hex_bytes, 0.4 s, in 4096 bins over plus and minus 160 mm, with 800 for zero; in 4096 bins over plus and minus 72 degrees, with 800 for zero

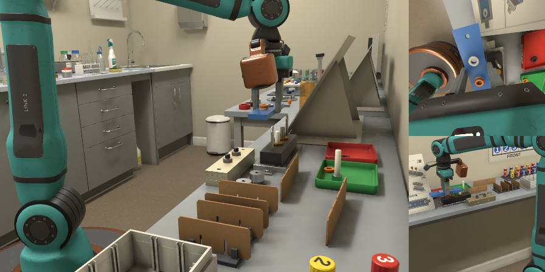R 147 142 842, 0 100 0, 90 0 -43, 43. Camera 244, -1 24 97, 100 4 0

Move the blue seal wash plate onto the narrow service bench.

8E675FA9D800800800B0B
